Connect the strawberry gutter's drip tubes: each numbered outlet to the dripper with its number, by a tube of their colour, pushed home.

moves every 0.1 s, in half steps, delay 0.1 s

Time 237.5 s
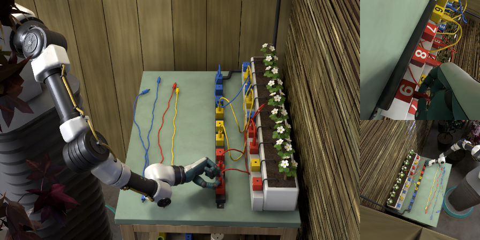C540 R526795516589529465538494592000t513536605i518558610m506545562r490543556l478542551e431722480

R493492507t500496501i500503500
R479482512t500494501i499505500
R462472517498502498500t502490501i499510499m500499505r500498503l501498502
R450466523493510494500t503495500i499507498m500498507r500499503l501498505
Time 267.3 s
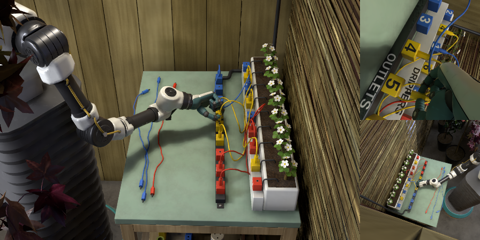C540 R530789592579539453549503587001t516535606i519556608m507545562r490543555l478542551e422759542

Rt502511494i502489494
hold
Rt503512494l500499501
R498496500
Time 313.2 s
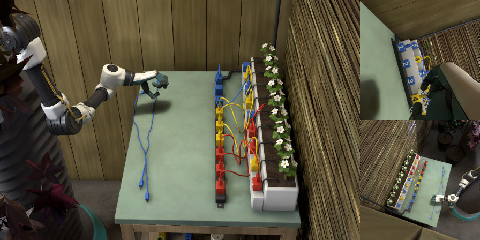C540 R473789631560576475576457549014t517527606i517567608m506544574r490540566l479539559e393759559

R483506527538542519500
R480508530538542519500
R475508529539542517500
R471506531538544519500
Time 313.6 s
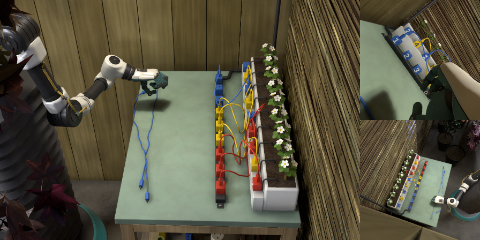C540 R469792637542589483590459513014t517527606i517567608m506544574r490540566l479539559e390760571

R470504533536546518500
R467502538534546518500
R461502539534546518500
R457502541532548517500
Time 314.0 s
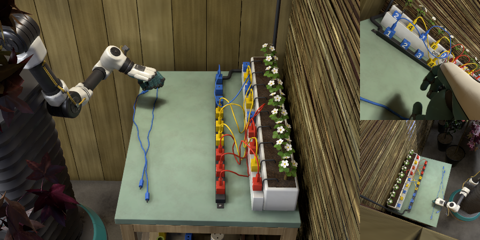C540 R462794644527596496593473475014t517527606i517567608m506544574r490540566l479539559e388758583

R454502541530550516500
R450504544527550517500
R450508541525548517500
R460512530518536512500
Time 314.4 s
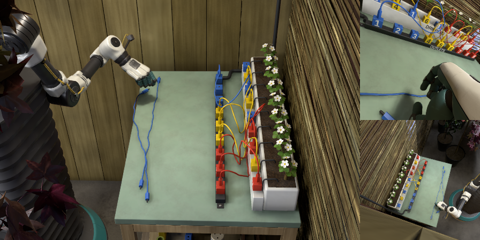C540 R453795653517598508580491441014t517527606i517567608m506544574r490540566l479539559e386754595

R471514521512524508500
R484508509505512503500
hold
hold
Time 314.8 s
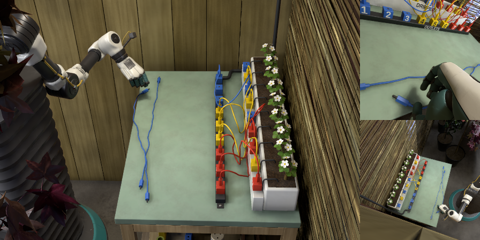C540 R448798657514598513570500429014t517527606i517567608m506544574r490540566l479539559e385753599

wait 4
R497496498
hold
hold
hold
R501510503
R505524506
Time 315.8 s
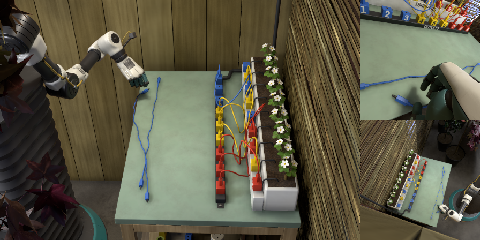C540 R448798657513598513570500429014t517527606i517567608m506544574r490540566l479539559e385753599

R510542510
R511550512
R508550510
R504538505
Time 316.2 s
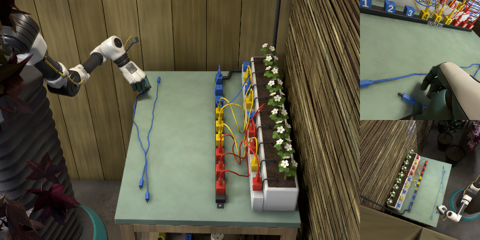C540 R450807659513598513570500429014t517527606i517567608m506544574r490540566l479539559e387750602

R502524501
R498512499
hold
hold
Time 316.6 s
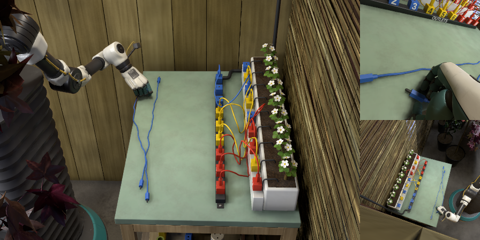C540 R450812660513598513570500429014t517527606i517567608m506544574r490540566l479539559e387750603

hold
R498498499t500505500i501495500
hold
Ri500495500
Ri500495500
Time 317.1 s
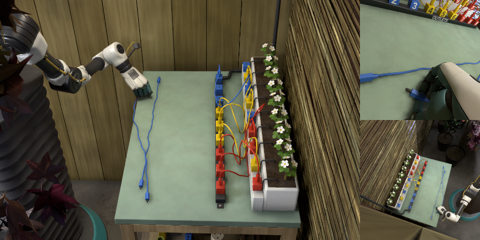C540 R450812660513598513570500429007t517531606i518562608m506544574r490540566l479539559e387750603

Rt500501500i500495500
Rt500502500i501495500
Rt501502499i501496498
Rt501511494i502489493m500500497r500500498l500501498
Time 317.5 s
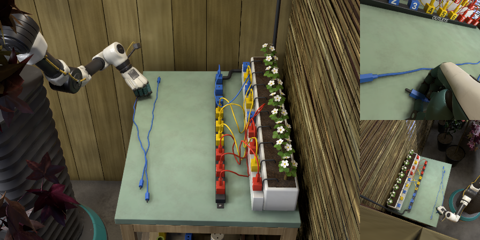C540 R451812660513598513570500429004t518532607i519558608m506544574r490540566l479539559e387750603

Rt502519488i504482487r500500497l501500497
Rt502521487i504482487m500500497r500500497l501501497
R497492501t503522487i504481488m500500497r500500497l501501497
R497490501t502518491i503483491m500500497r500500497
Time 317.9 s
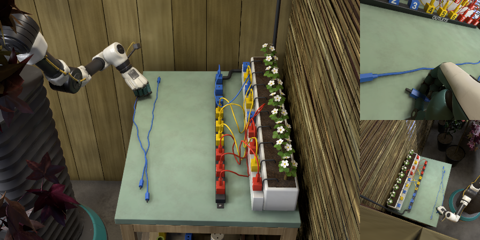C540 R450812660513598513570500429000t518535605i519556606m507544570r490540562l479540556e387750603

R497482498t501513494i502487494m500500497r500500497l500500498
R495474497t501509496i501491496m500500497r500500497l500500498
R495460494t502509495m500500497l500500498
R491446492t502510494m500500497r500501497l500501498
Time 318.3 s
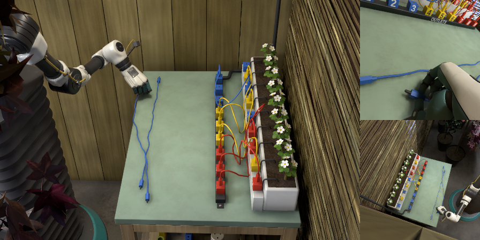C540 R450808660513598513570500429001t517534607i519556608m507544566r490540559l479540553e387751601

R490444490
R488452492m500501498l500501499
R492470494t502512493i502490494m500501498r500501499l500501499
Rt502510494i502491495
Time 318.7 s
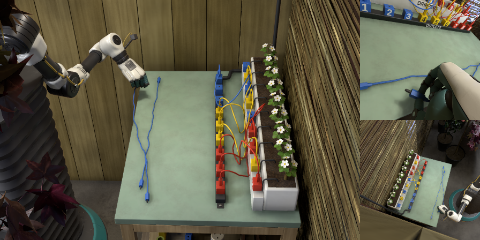C540 R448799658514598513570500429002t517534606i519556607m507545563r490541557l478541551e385752599

R498494499r499501499
Rr499501499
hold
hold
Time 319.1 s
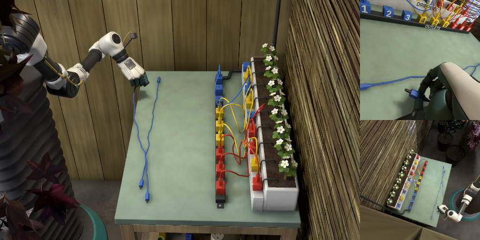C540 R449799658513598513570500429002t518534606i519556607m507545563r490542556l478542551e385752599

B499495500
B496488500
B493478500
B490470500
B488463500
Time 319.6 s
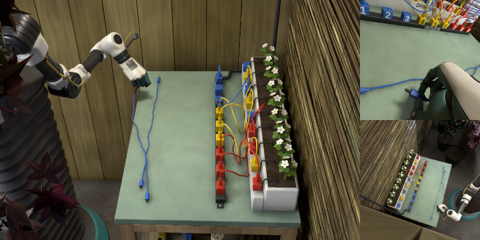C540 R453799655514598513570499429002t518534606i519556607m507545563r490542556l478542551e392752594

B487459500
B487457500
B486457499
B487460499
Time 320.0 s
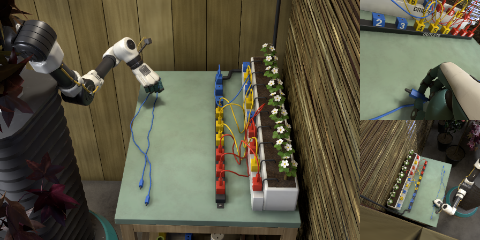C540 R468799644513598513570500429002t518534606i519556607m507545563r490542556l478542551e407752584

B488464500
B491470500
B493479500
B496488500
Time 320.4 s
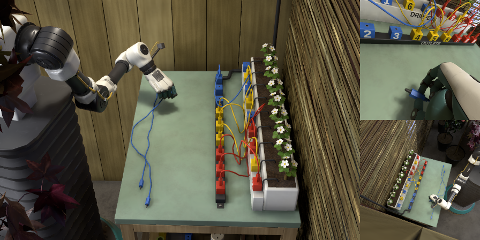C540 R480799635513598513570500429002t518534606i519556607m507545563r490542556l478542551e417752576

hold
hold
hold
hold
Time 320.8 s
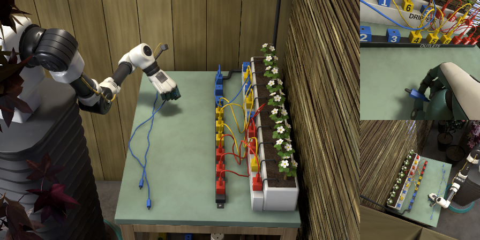C540 R481799634514598513570500429002t518534606i519556607m507545563r490542556l478542551e418752576

hold
hold
hold
hold
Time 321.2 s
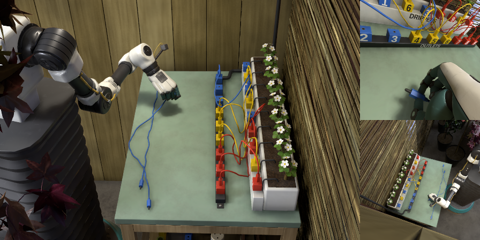C540 R482799634513598513570500429002t518534606i519556607m507545563r490542556l478542551e418752575

hold
R501484496492494497500
R510468490483486496500
R520448482471474492500t502511493i501492496r500501500
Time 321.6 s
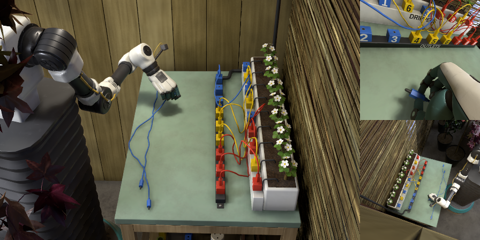C540 R482798634514598510572497431002t518534606i519556607m507545563r490542556l478542551e418752576

R530434474461464490500
R539430464455458488500
R547434460453458487500t501513493i501489495
R553442454453456487500t501515491i502487493
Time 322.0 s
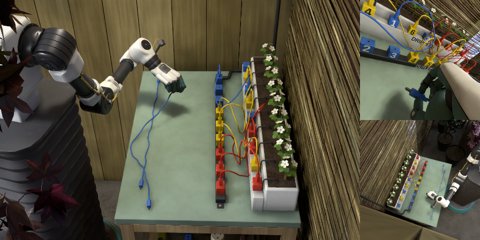C540 R489786627521597488586476454002t519534606i519557607m507545563r490543556l478542551e421753573

R556448454453456487500t501517489i503485491
R560454452453458487500t502519488i504483490
R562460453453458484500t503521487i504481488
R564466449451456486500t503521486i504480487
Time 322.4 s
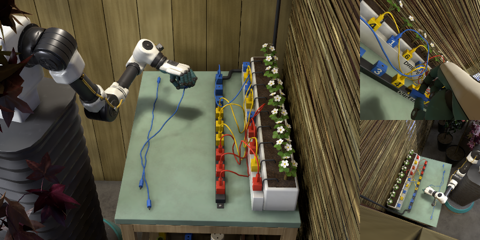C540 R502775617536587466591459491000t518535605i519556607m507545563r490543556l478542551e427755563

R564470449453456487500
R568472450453456487500
R567478452454458485500
R570482451453458487500
